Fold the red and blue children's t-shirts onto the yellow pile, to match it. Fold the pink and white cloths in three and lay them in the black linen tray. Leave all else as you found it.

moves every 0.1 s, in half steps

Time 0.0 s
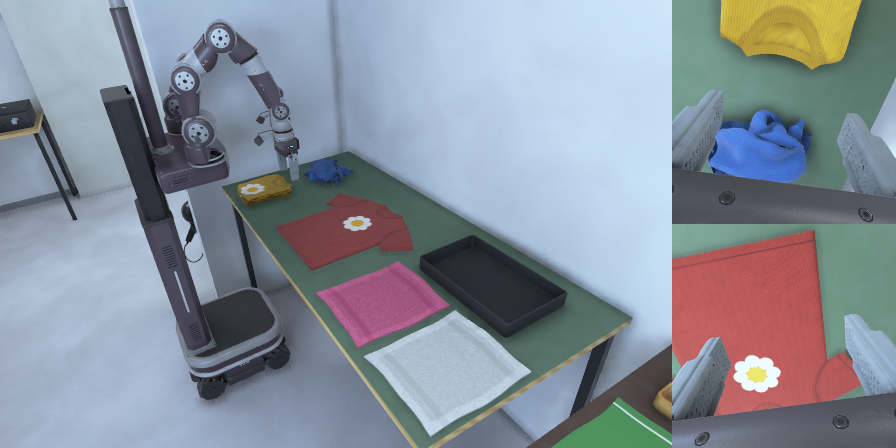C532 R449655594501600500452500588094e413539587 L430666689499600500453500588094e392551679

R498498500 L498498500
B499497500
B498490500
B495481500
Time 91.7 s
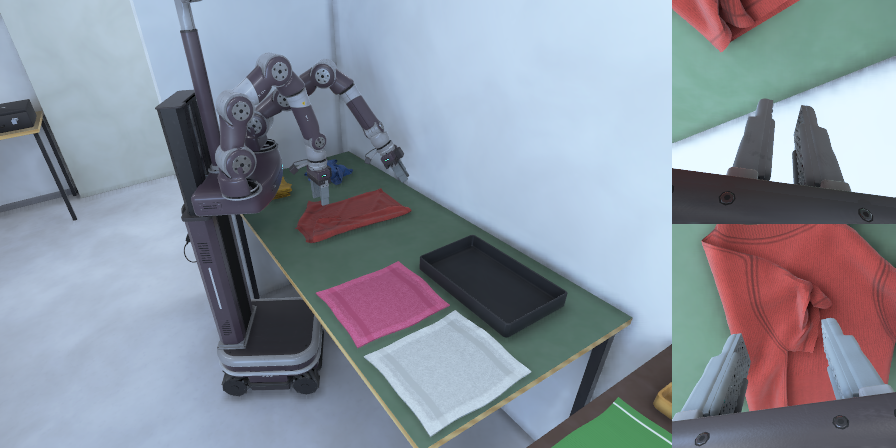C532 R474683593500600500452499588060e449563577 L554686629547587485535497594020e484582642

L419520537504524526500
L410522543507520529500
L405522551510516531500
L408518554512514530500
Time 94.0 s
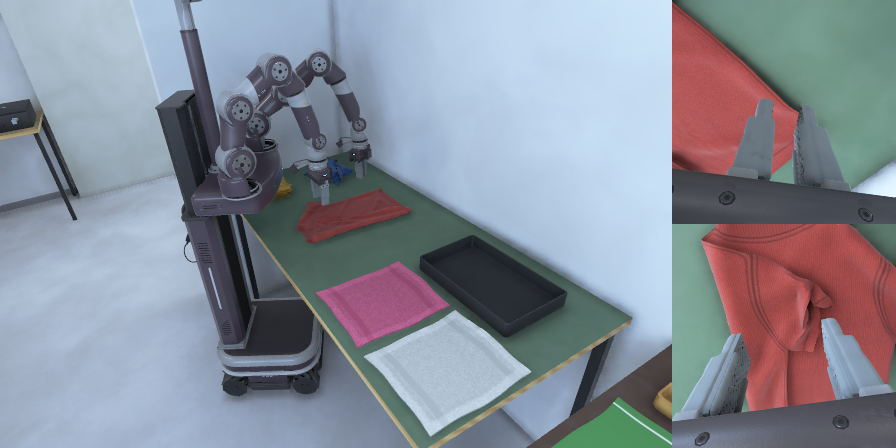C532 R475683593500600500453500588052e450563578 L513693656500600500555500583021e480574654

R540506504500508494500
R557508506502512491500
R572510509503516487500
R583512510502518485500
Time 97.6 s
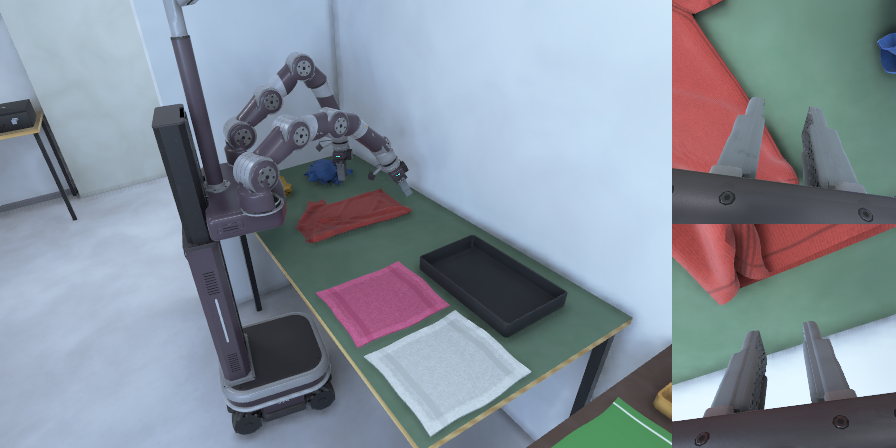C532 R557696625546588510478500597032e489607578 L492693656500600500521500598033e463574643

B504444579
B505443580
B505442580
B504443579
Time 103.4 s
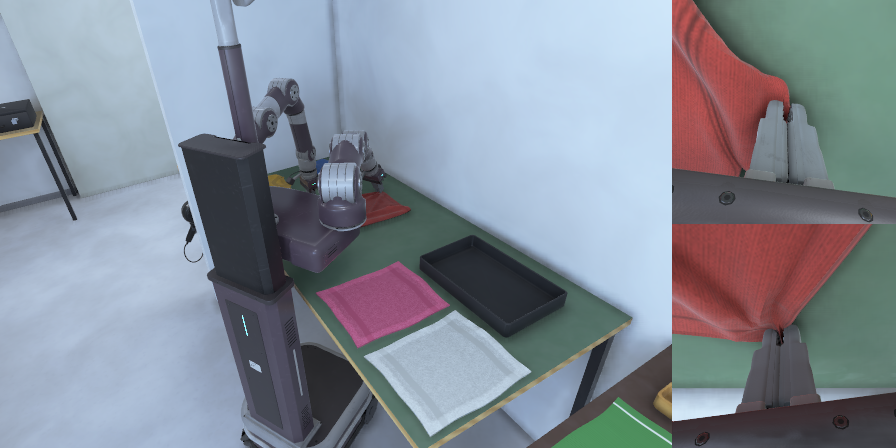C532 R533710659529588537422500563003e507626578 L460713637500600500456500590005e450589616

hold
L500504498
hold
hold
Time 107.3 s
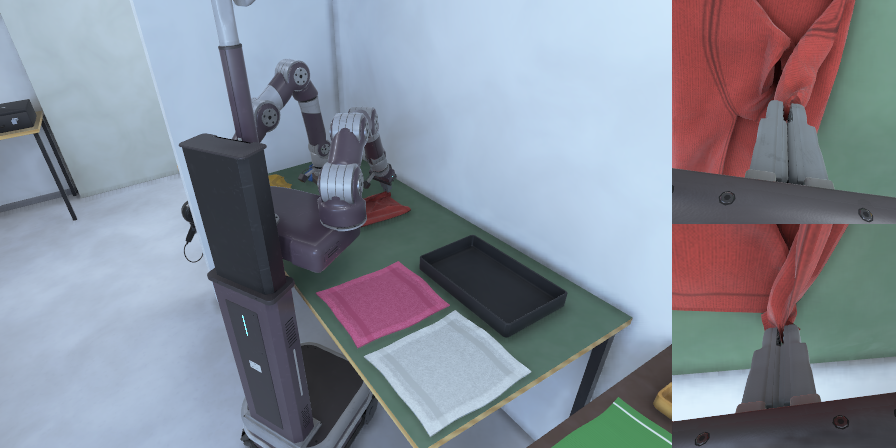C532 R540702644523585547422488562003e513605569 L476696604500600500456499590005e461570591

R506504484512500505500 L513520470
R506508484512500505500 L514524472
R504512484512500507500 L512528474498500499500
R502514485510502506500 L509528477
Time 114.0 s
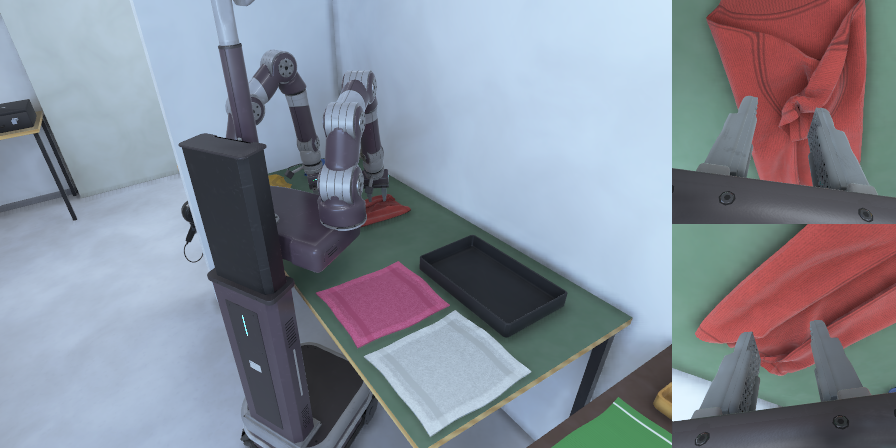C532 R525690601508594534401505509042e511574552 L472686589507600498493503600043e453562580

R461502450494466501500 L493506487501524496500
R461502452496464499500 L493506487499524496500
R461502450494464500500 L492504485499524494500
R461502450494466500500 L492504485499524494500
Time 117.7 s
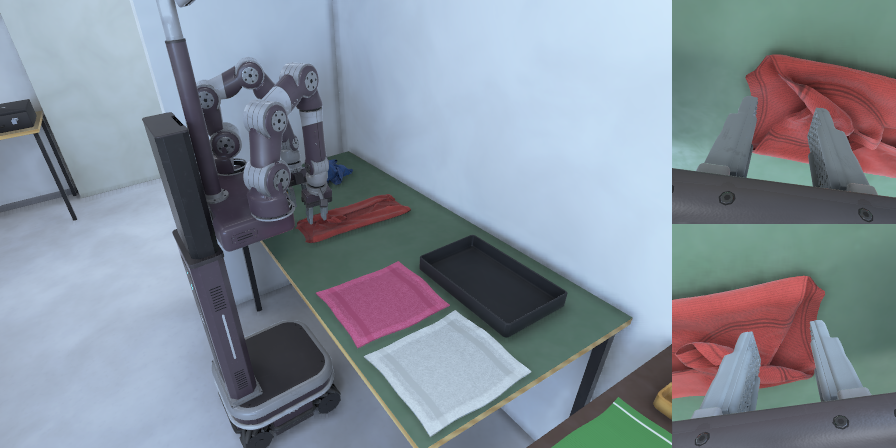C532 R470692573490598518411500455042e470567554 L453692602509598482589500546043e425570607

hold
hold
hold
hold
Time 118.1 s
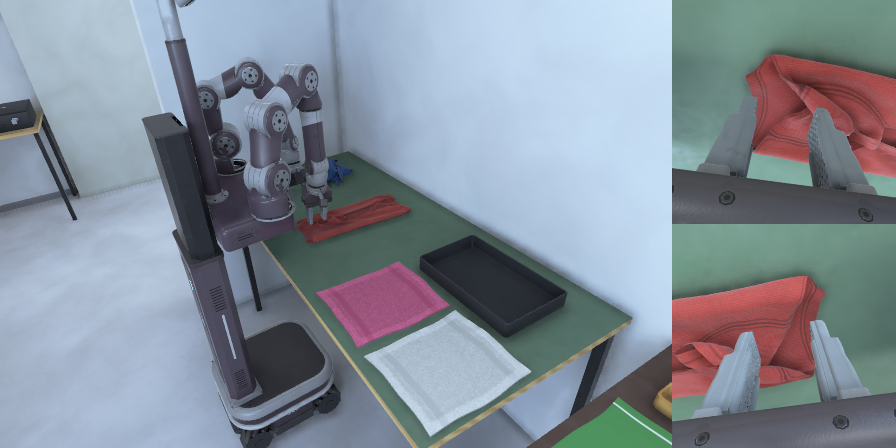C532 R470692573490598518411500455042e470567554 L453692602509598482589500546043e425570607

hold
R497502497 L497502497
R493506496500500498500 L495506497502500500500
R486514495497500495500 L492512494506500499500
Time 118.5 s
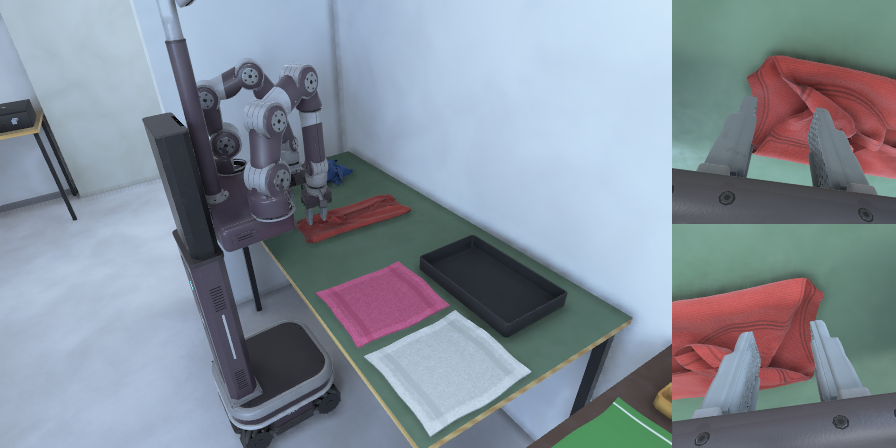C532 R469693573491598518411500455042e469568554 L452693602509598482589500546043e425570607

R483520492496500493500 L490518492508498498500
R481524490496500493500 L485524491508498498500
R481528490496500491500 L485528491510498500500
R485530491496500491500 L490530494510498500500
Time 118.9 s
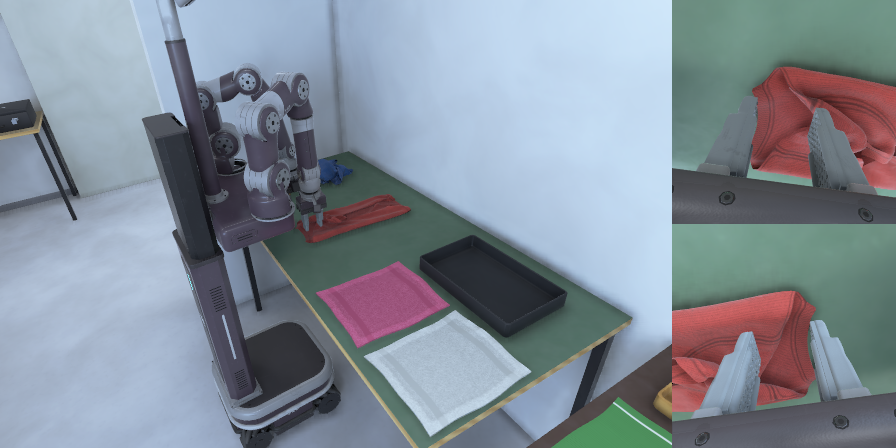C532 R465698571497599515411504455042e462573552 L450698600510599489588496547043e424575604

R492530492496500491500 L495532497510498498500
R497532495 L498532499506500499500
R498532499499500496500 L498532499
R500530500 L500530500502500500500
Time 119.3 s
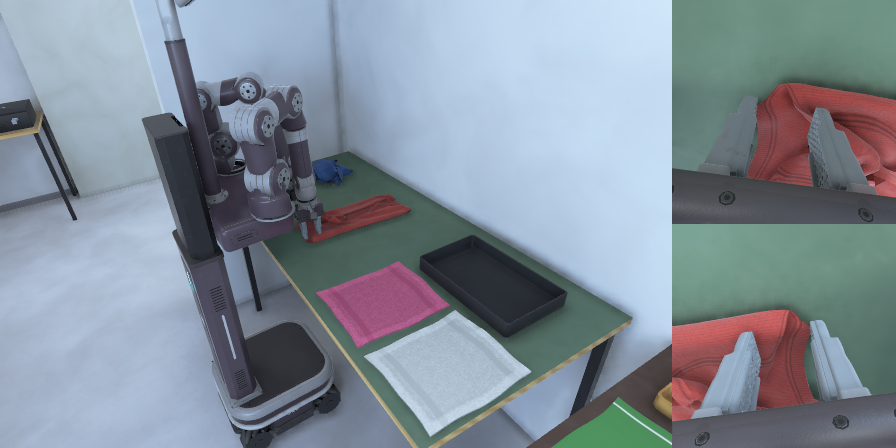C532 R464706570501599513411507455042e458581550 L449706600511599494588494547043e424581602

R500526500 L500526500
R500518498 L500518500
R500510500 L500510500
hold
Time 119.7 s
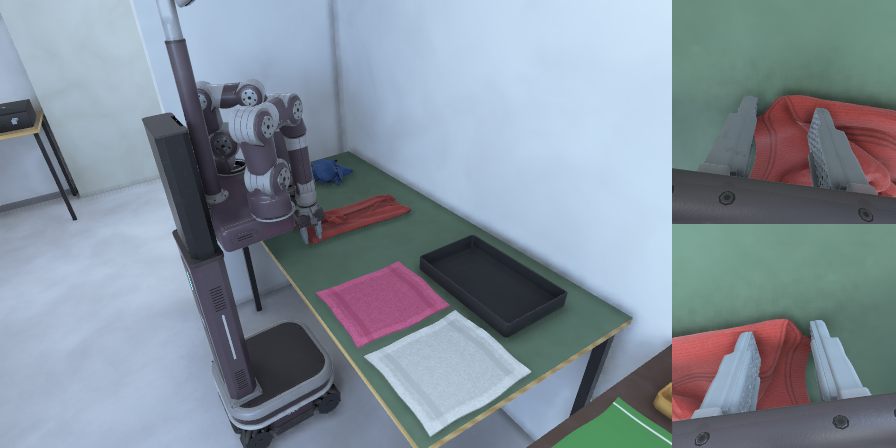C532 R464710570502599513411507455042e457585549 L449710600511599494588493547043e425586602

hold
hold
hold
R500502498
hold
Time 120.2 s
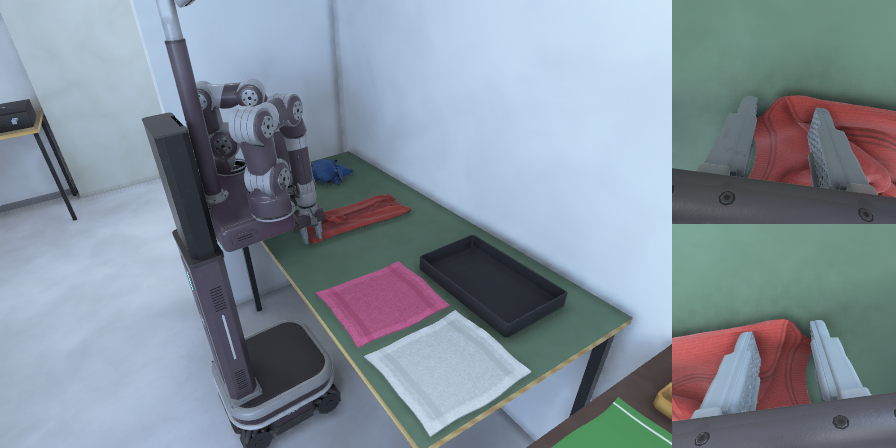C532 R464710570502599513411507455042e457586549 L449710600511599494588493547043e425586602

hold
hold
R500500502 L500502500
R500502502 L500504500
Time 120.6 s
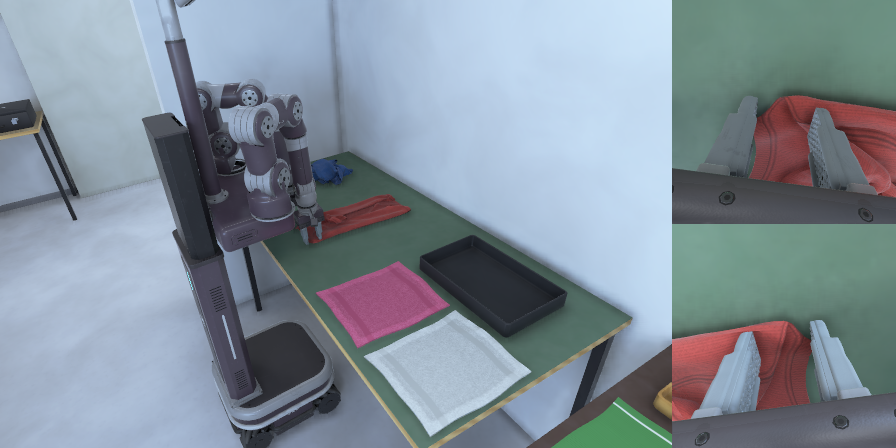C532 R464711570502599513411507455042e457586549 L449710600511599494588493547043e425586602

L500504500
R500502500 L500504500500500500500
hold
L500500500
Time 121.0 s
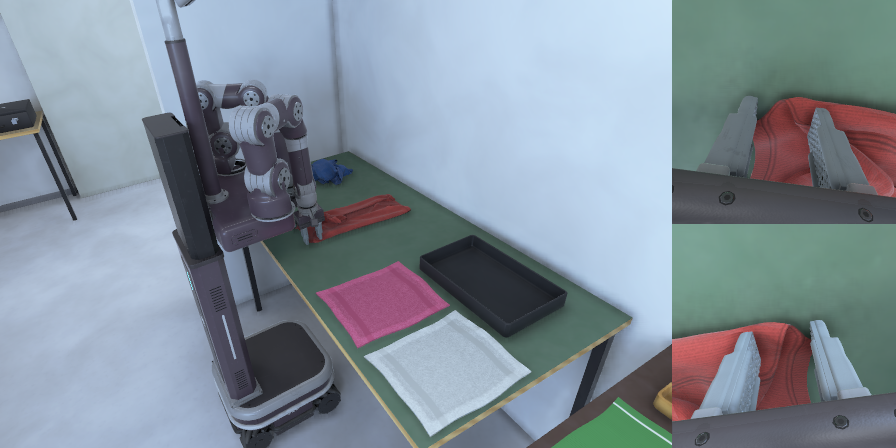C532 R464711570502599513411507455042e457586550 L449711600510599494588493547043e426587602

hold
hold
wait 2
R500502498
hold
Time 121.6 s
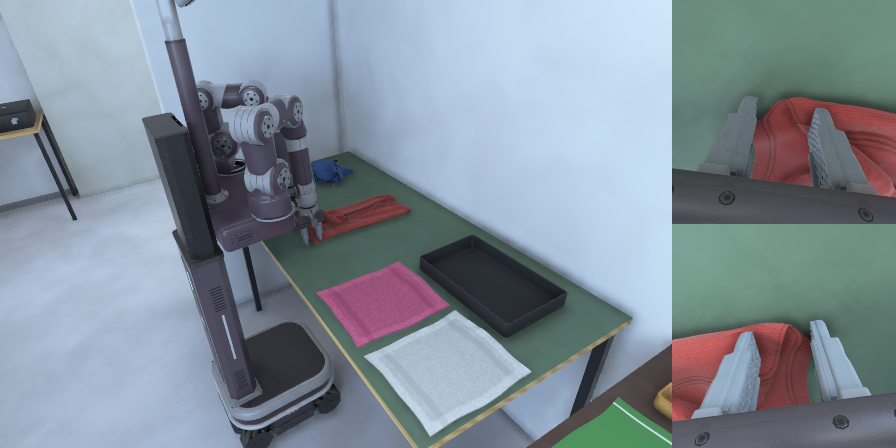C532 R464711570502599513411507455042e457586549 L449711600511599494588493547043e426587602

hold
hold
R500504500 L500502500
L500506500
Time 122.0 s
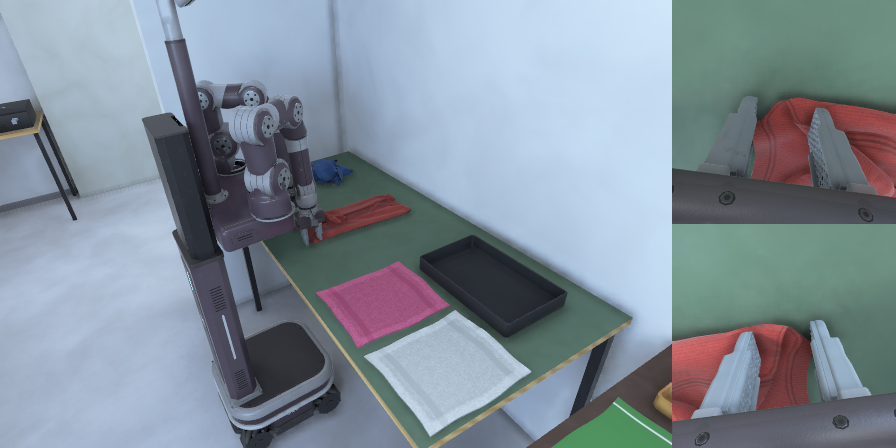C532 R465712570502599513411507455042e457587549 L449712600510599494588493547043e426587602

R500502500500500500497
R498502499500500500496
R498500499
R500500498500500500503
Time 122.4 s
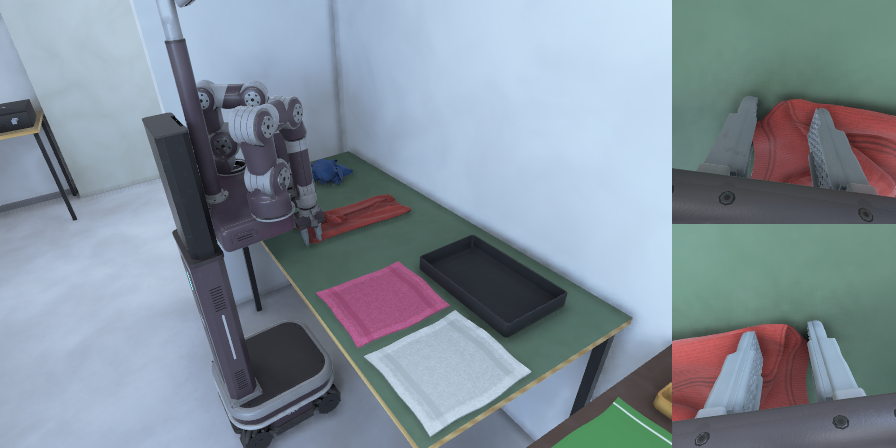C532 R464712570502599513411507455038e457587549 L449712600511599494588493547043e427587602

hold
hold
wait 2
L500502500
hold
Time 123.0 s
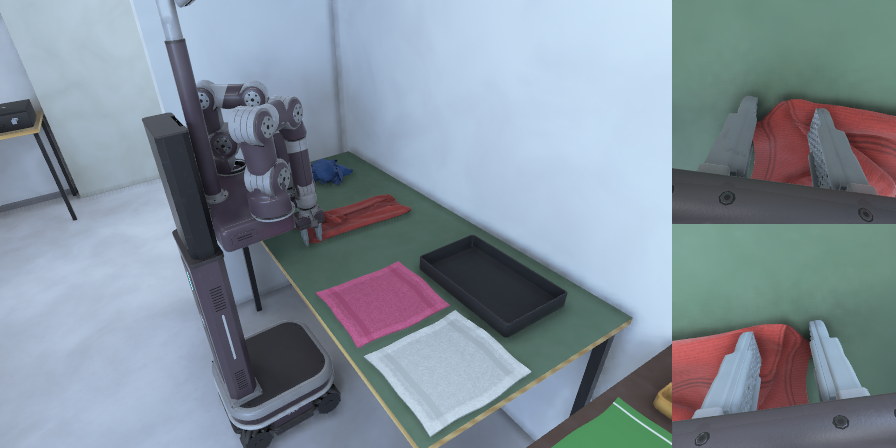C532 R464712570502599513411507455041e457587549 L449712600511599494588493547043e427588602

hold
L500500500500500500497
L500500500500500500496
hold
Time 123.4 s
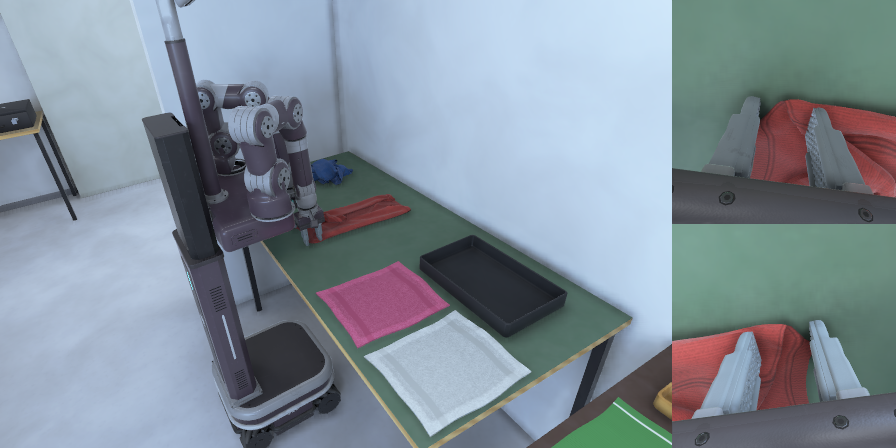C532 R464712570502599513411507455041e457587549 L449712600511599494588493547039e427588602

L498500499500500500503
hold
hold
hold
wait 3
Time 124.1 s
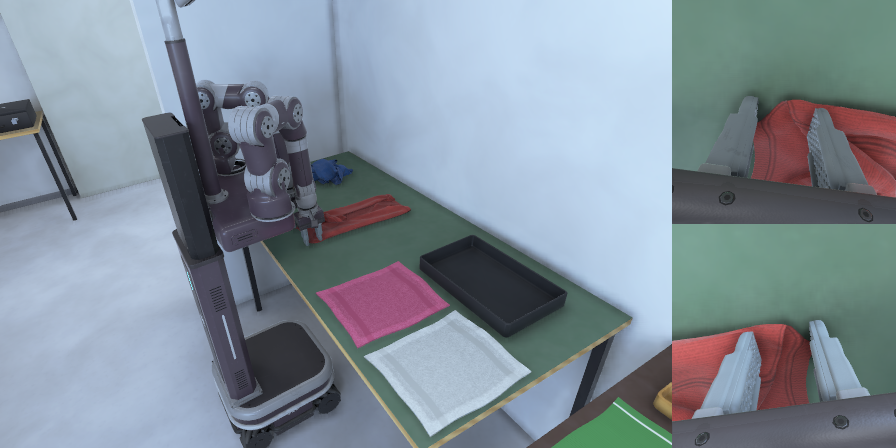C532 R464712570502599513411508455041e457587549 L449712600511599495588493547042e427588602

R500502500 L500502500
hold
L500502500
hold
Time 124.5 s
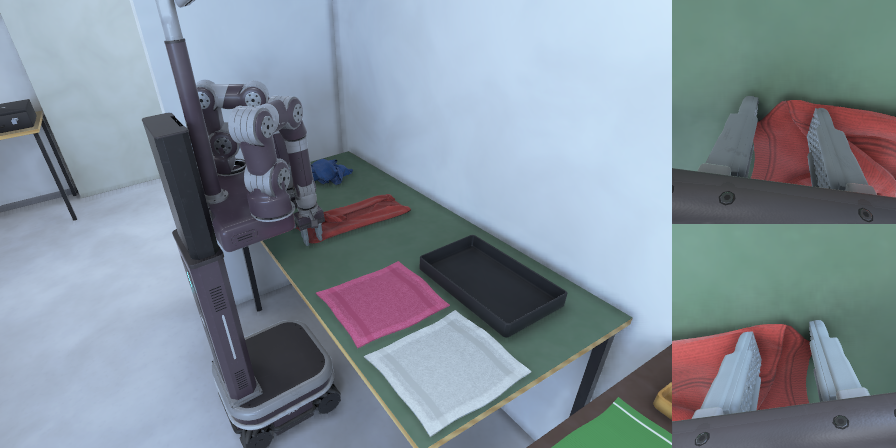C532 R464712570502599513411507455041e457587549 L449713600510599495588493547042e427588602

hold
hold
L500504500
hold
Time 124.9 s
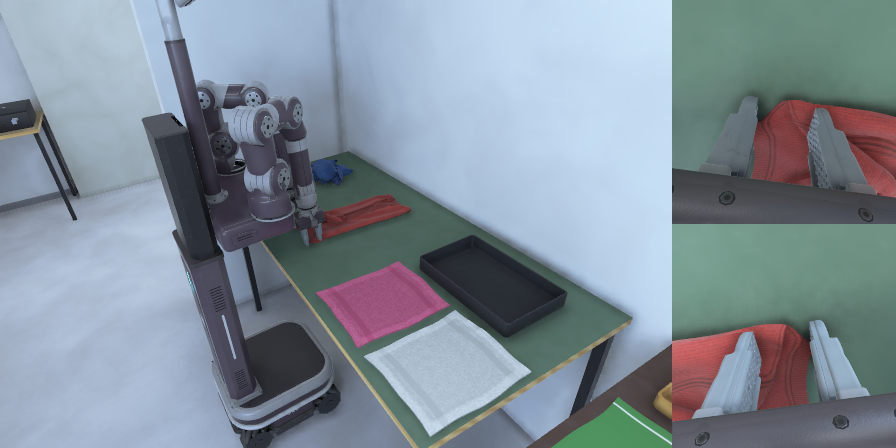C532 R464712570502599513411507455041e457587549 L449713600510599495588493547042e427588602

hold
R500504500
hold
R500504502500500502490 L500504500500500500490
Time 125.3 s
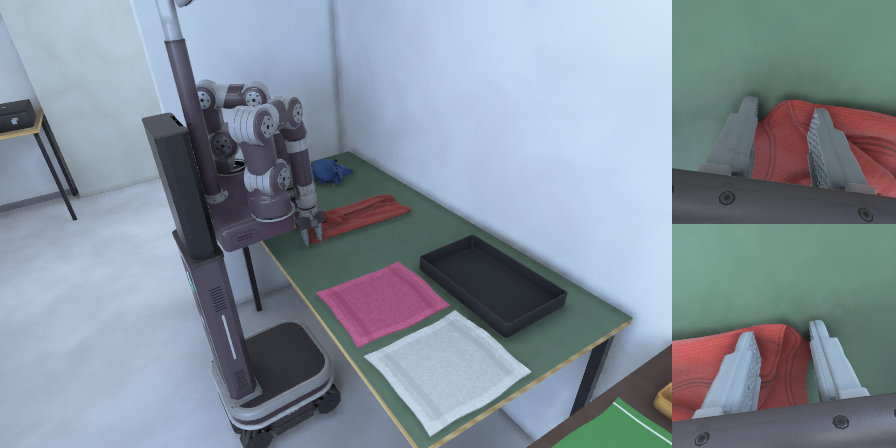C532 R464712570502599513411507455041e457587549 L449713600510599495588493547042e428588602

R507504504500500502490 L507504504500500500490
R515502509500500500490 L515504509500500500490
R517502510500500500490 L519502510500500500490
R517504508500500500490 L517502510500500498490
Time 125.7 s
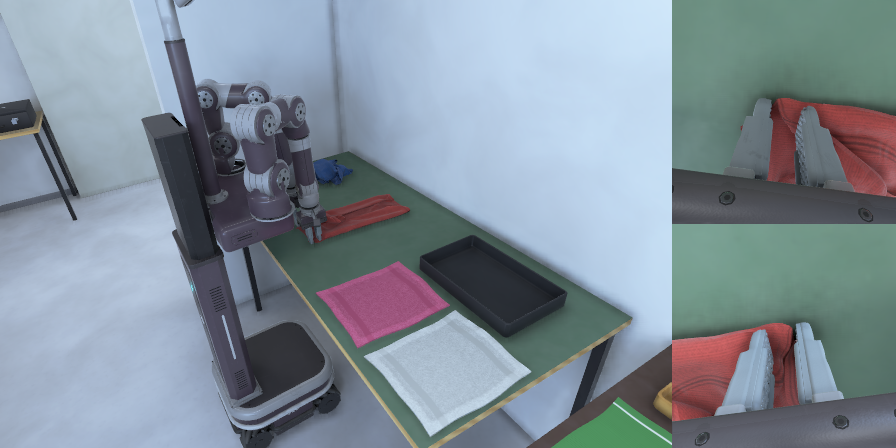C532 R467712571501599513411507455021e460587552 L451713601510599495588494547022e430588603

R510504506500500500490 L510504506500500500490
R502504501500500500493 L504504501500500500490
R502504501500500500494 L500504500500500500493
R500504500 L500504500500500500493
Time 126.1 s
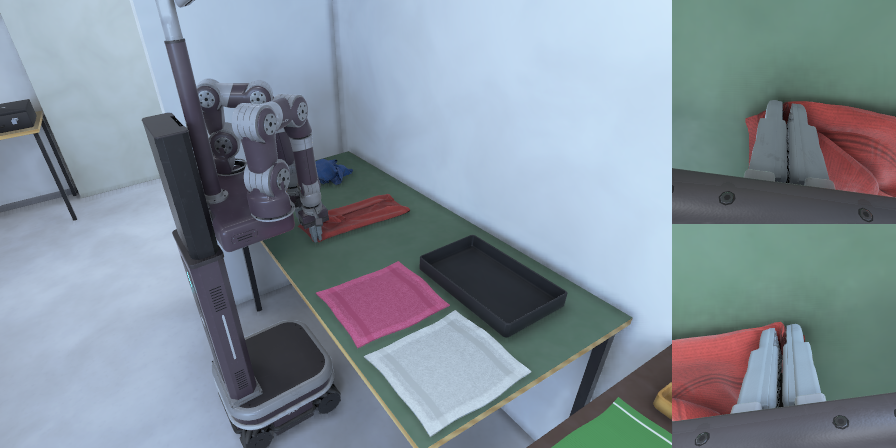C532 R468712572501599513411507455007e461587552 L453713602511599495588493547006e431588604

hold
hold
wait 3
R500498500 L500498500498500500500
R502492500502498501500 L502492501496500499500
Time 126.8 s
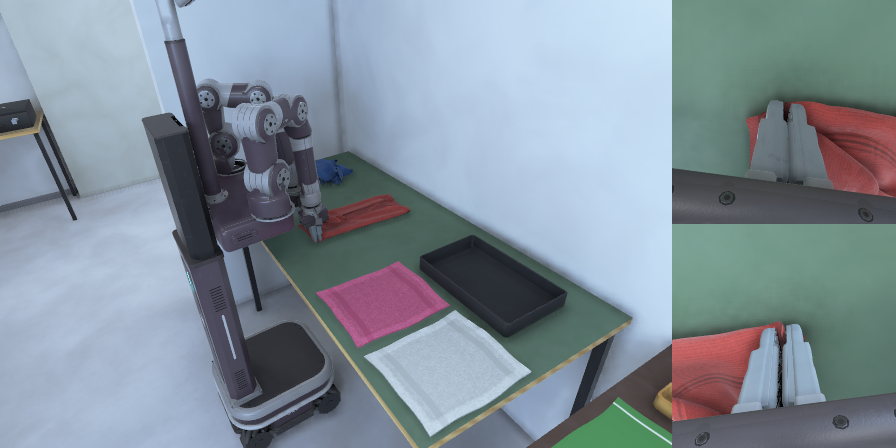C532 R468712572501599513411507455006e461587552 L453712602511599494588493547004e431587604

R504480501505498503500 L505480503495502497500
R507466502507500504500 L507466504493502498500
R507458504508500506500 L509458504491500498500
R510456506508498508500 L510454506489500497495
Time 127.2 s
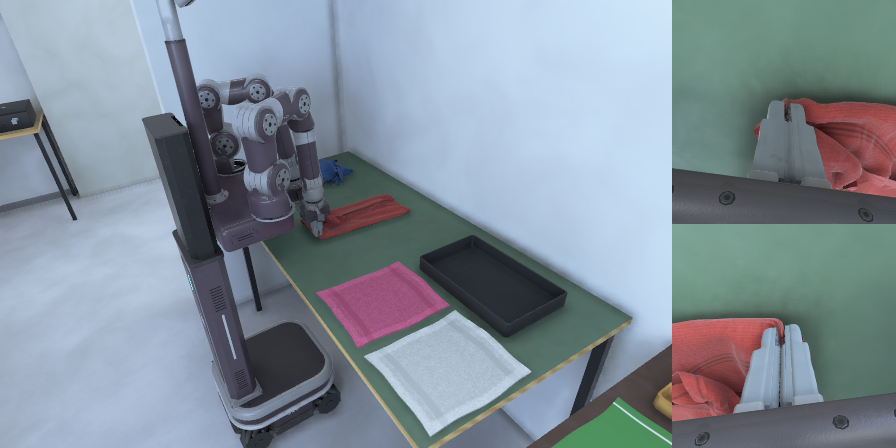C532 R469705573498598518411507454005e464580551 L454706603513599489588494547003e430581606

R512454507508498508500 L514454507489502497500
R514454507508500506500 L517454508489502497500
R518456508508500506500 L518456508491500498500
R521456509507500504500 L521456509493500498500
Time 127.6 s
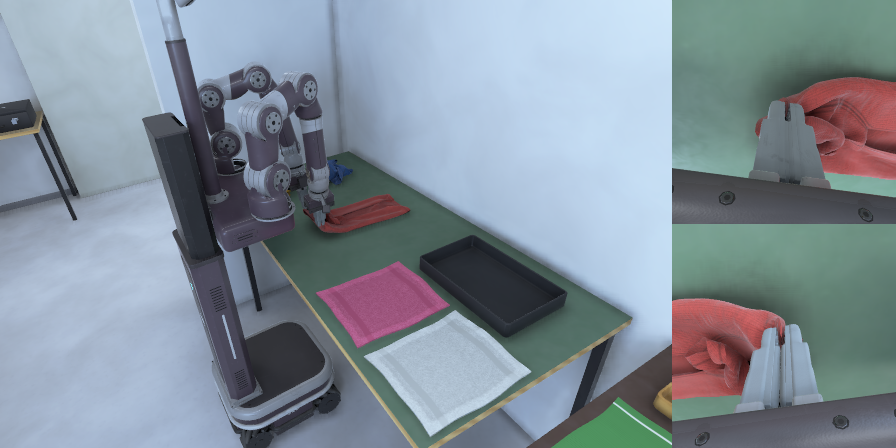C532 R473695575493597524411505454005e470571551 L458696604515597481588496547002e430573610

R523456511505500505500 L523456511493500498500
R524456513505500505500 L524456513491500498500
R526458514505500505500 L526458514491500498500
R529460515506500507500 L528460514492500500500
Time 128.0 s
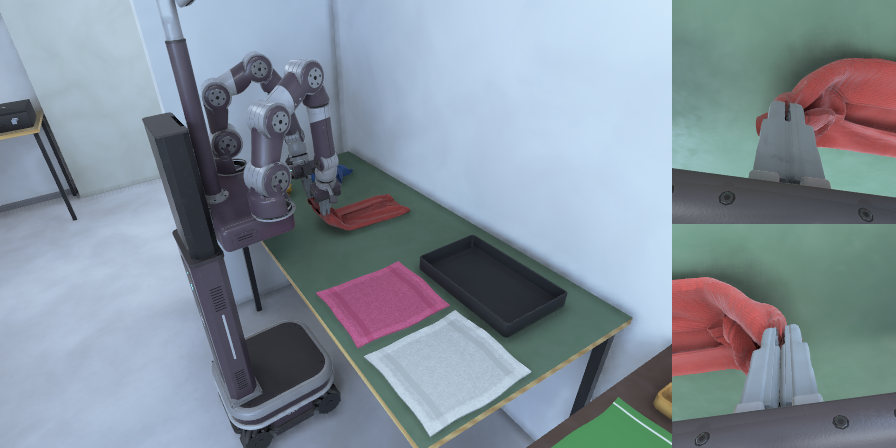C532 R478686577490595528411504454005e474563550 L463686607517595475588497547002e431566613

R531464515506500507500e516486496 L530464513494500500500e515476517
R531468515505500505500 L531468515493500498500
R533470516 L531472515
R533474515500500502500 L531474517
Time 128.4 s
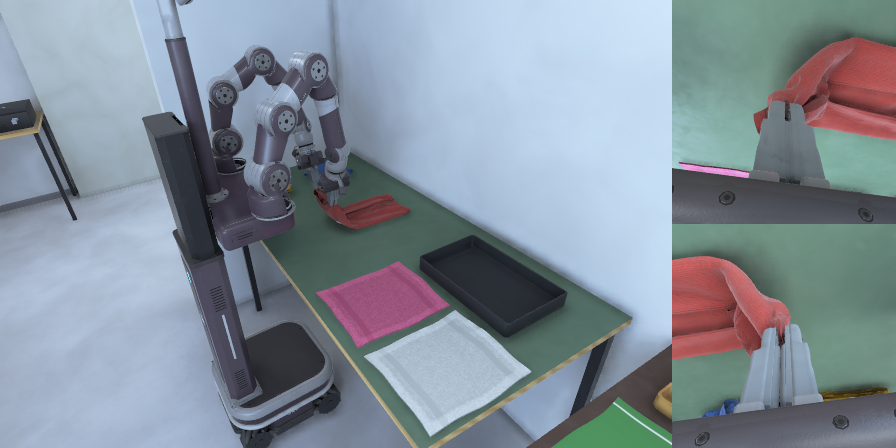C532 R485678581486594531411502454005e478558548 L470679610517594470588499547002e433562616

R533476516 L533476518500500500500
R537478517 L535476518
R540480519 L537478517
R540480519 L540480519500500500500
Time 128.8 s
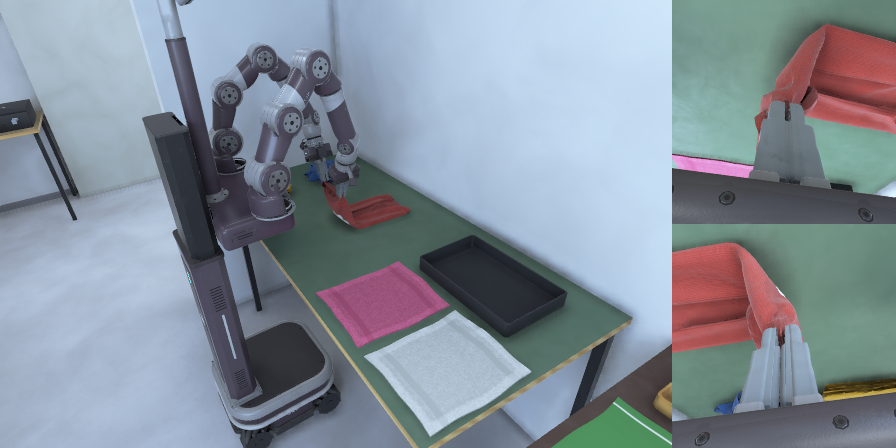C532 R494674585485594531411501454005e479557548 L478674615517594470588499547002e435561618

R542482520500500500500 L540482521
R542484520 L542484520498500500500
R540488519 L540488519
R533492516500500500500 L535492516500500500500
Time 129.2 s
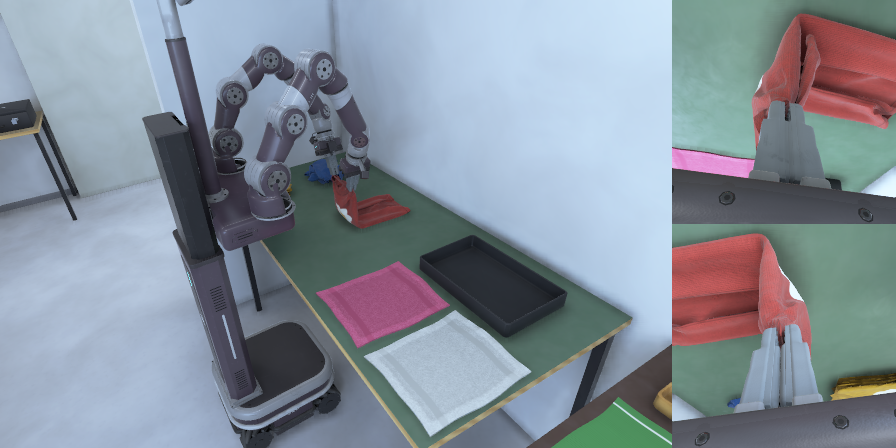C532 R503671589485594531411501454005e482558548 L488671619516594469588501547002e439562620

R521494511 L523494511
R512496507500500500500 L512496505
R505498503 L505496503
R500498500
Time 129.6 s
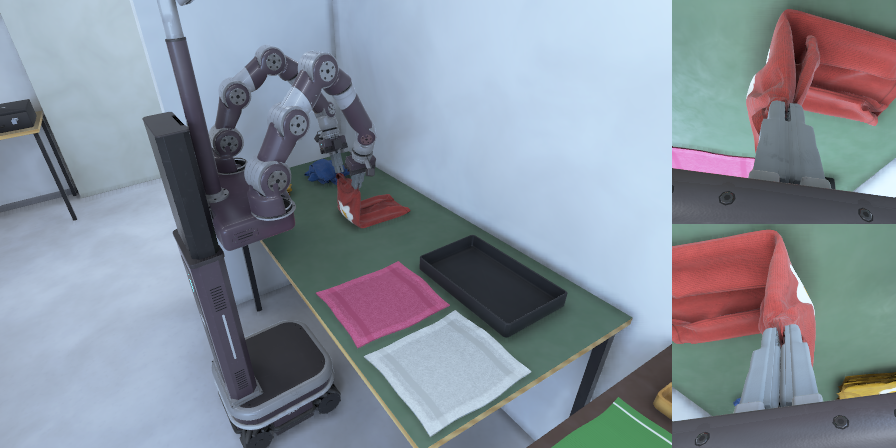C532 R507670591484594530411500454005e484560549 L492670621516594469588500547002e441563621

hold
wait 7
R500498500 L500498498
R504498501 L504498501
R509498504 L509498504
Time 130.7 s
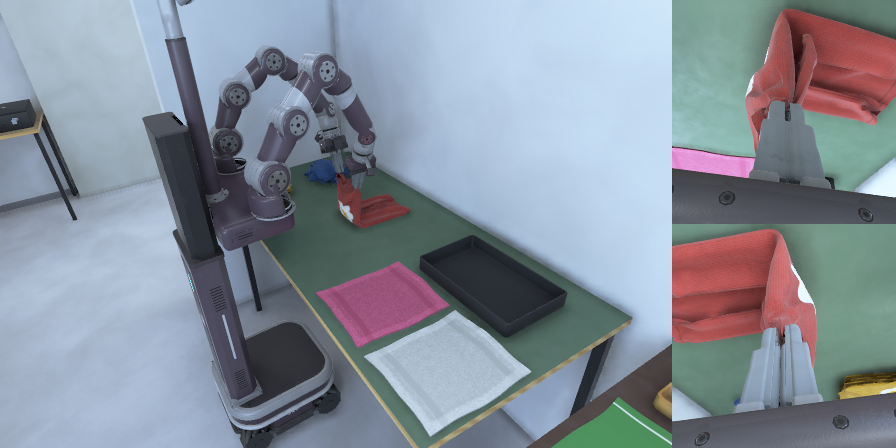C532 R507670592485594530411500454005e484560549 L492670621516594469588500547002e441564621

R518500508 L517500510
R528502512 L526504514
R535506516 L535506516
R538508519 L537506517
